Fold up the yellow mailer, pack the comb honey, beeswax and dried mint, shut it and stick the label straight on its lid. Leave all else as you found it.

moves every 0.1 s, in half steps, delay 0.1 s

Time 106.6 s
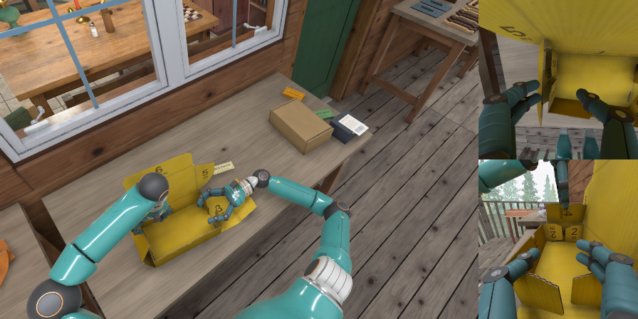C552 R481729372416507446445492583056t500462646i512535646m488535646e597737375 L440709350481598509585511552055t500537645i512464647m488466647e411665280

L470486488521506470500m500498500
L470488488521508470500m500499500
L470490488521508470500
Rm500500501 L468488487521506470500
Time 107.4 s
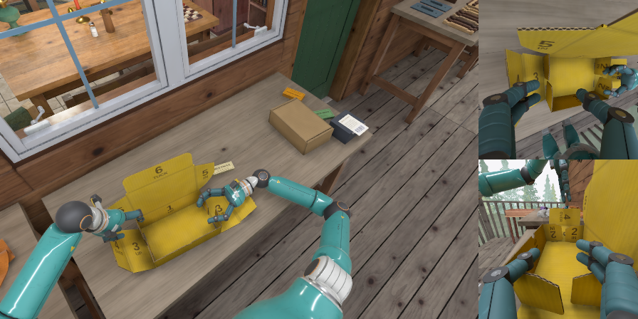C552 R481729372416507446445492583055t500463645i512535646m488536647e597737375 L425704343527588539583458538055t500537645i512464647m488465647e393678250

L429514469519508474500
L428522470521508474500
L425542476516506479500
Rt500498501 L425562485512506484500
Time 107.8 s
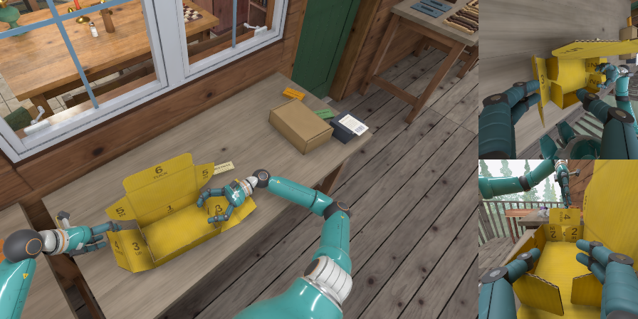C552 R481729372416507446445492583055t500464645i512535646m488536646e597737375 L410708337545575549574438526055t500537645i512464647m488465647e391686237

L433576488510504489500
L442586488506502492500
L465588495505502494500
L494588504504502495500
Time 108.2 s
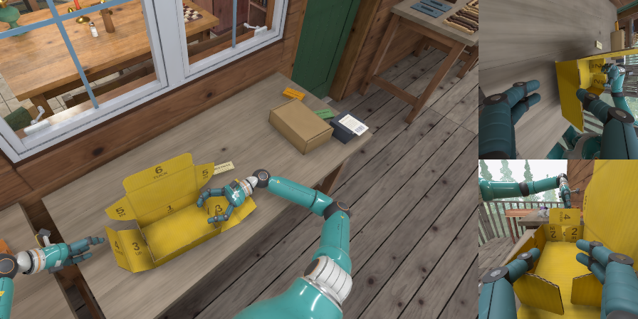C552 R481729372416507446445492583055t500463645i512535646m488536646e597737375 L396724334553567552569430520055t500537645i512464647m488465647e390695234

Rm500500501 L525566518503502495500
L547536531503502493500e499516517
L559504539506504492500e499508522
Rm500499500 L559484539508504493500e499502522
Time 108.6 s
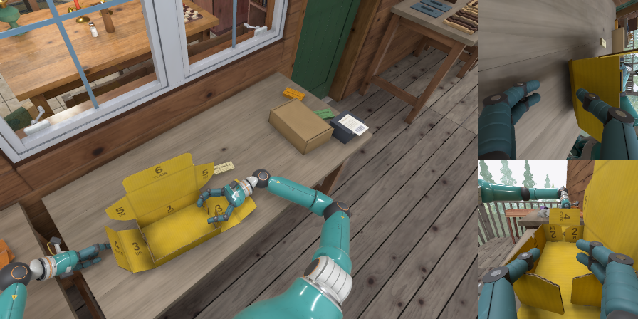C552 R481729372416507446445492583056t500463646i512535646m488536647e597736375 L403735339557563553566426516055t500537645i512464647m488465647e390699237

L559474539506502496500
L560468541507500503500
L562476542507498512500
Rm500499500 L565486541505494518500
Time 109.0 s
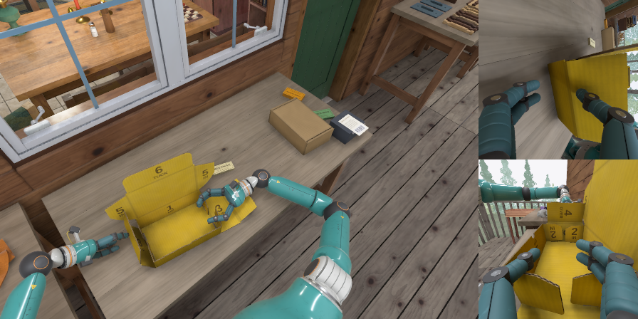C552 R481729372416507446445492583055t500463646i512535646m488536647e597737375 L416729347558559556566426511055t500536645i512464647m488465647e390698241

Rt500498500 L561498540502492523500
L555506534502490528500
L542508524501488531500t500501501
L527510513498486532500
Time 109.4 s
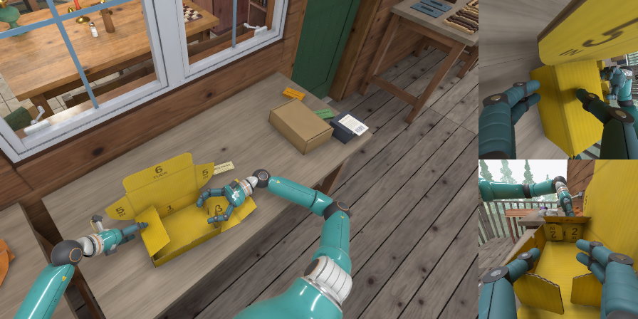C552 R481729372416507446445492583055t500463646i512535646m488536647e597737375 L429729354542567561578439514055t500536645i512464647m488465647e390693246

Rm500498499 L516512508495484533500e508464521
L514514504495484533500e508468526
L514516504495484533500e507474528
Rm500499500 L512518503496482531500
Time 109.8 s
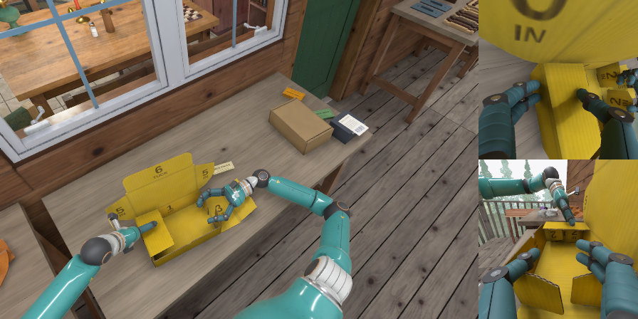C552 R481729372416507446445492583055t500463645i512535646m488535646e597737375 L432731355518576563588459524056t500537646i512464647m488464647e392686251

L510516502498480532500
L511518501498480532500
L509520500498480532500i500501500
L509520500497478530500
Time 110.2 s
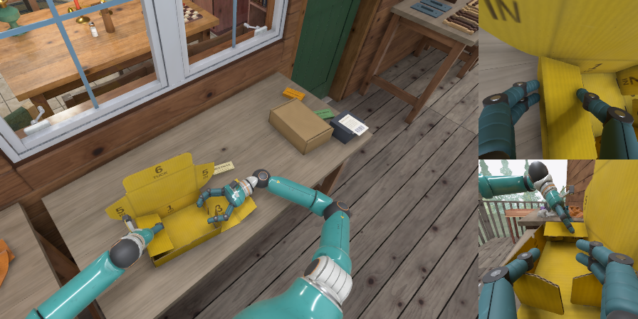C552 R481729372416507446445492583055t500463645i512535646m488535646e597737375 L434735355490577563591481538056t500537646i512464647m488464647e395684261

L508516502497482525500t500500499
L506510501500488520500
L504508502499492511500m500501500
Rm500500501
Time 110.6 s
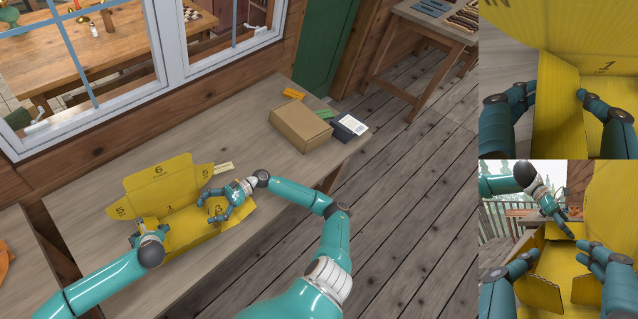C552 R481729372416507446445492583055t500463645i512535646m488535646e597737375 L435737355470574560588496548057t500537645i512463647m488463647e398685270

hold
Lm500502500
L499502502t500498501i500502500
R500522500506500505500 L497504501500500504500t500487498i500510498m500510498
